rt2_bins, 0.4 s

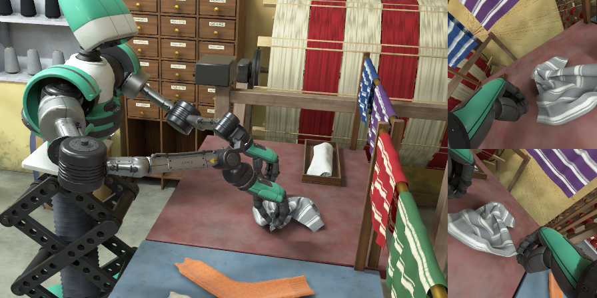R 609 -265 867, 12 3 -99, 96 24 13, 0, tips 16 42 122, 21 57 125, 4 57 124, -13 53 122, -28 55 109. L 597 -55 864, 11 4 -99, -97 -22 -12, 0, tips 15 -43 124, 21 -54 125, 4 -51 125, -13 -52 122, -28 -54 110. Base. Camera 563 -1357 1513, -7 92 -39, 100 9 3

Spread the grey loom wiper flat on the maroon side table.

0 128 128 128 128 128 128 255 128 128 128 128 128 128 128 128 128 128 128 128 128 128 128 125 123 128 128 131 103 149 128 144 128 128 115 128 129 113 128 128 116 127 129 116 127 128 128 128
